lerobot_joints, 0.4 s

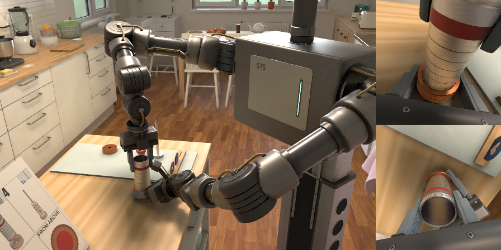R joints 105 43 -116 126 -70 -1 91, 423 -284 109, 0 0 -100, -99 17 0, 51. L joints 66 -10 -121 82 11 -26 -101, 423 -284 17, 26 -87 -42, -96 -29 -1, 65. Torso joints 786. Base. Camera 865 628 696, -52 -75 -41, -82 58 -2
{"right_j1.pos": 104.7, "right_j2.pos": 42.6, "right_j3.pos": -116.5, "right_j4.pos": 126.4, "right_j5.pos": -70.4, "right_j6.pos": -0.9, "right_j7.pos": 90.8, "right_grip.pos": 46, "left_j1.pos": 66.1, "left_j2.pos": -9.7, "left_j3.pos": -121.2, "left_j4.pos": 81.9, "left_j5.pos": 10.8, "left_j6.pos": -25.6, "left_j7.pos": -101.2, "left_grip.pos": 59, "t1.pos": 785.7, "forward.pos": 0.0, "left.pos": 0.0, "turn_left.pos": 0.0}

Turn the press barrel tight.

{"right_j1.pos": 104.4, "right_j2.pos": 42.7, "right_j3.pos": -115.8, "right_j4.pos": 126.5, "right_j5.pos": -71.1, "right_j6.pos": -0.9, "right_j7.pos": 132.3, "right_grip.pos": 42, "left_j1.pos": 66.2, "left_j2.pos": -9.7, "left_j3.pos": -121.1, "left_j4.pos": 82.1, "left_j5.pos": 10.7, "left_j6.pos": -25.8, "left_j7.pos": -101.1, "left_grip.pos": 50, "t1.pos": 784.4, "forward.pos": 0.0, "left.pos": 0.0, "turn_left.pos": 0.0}
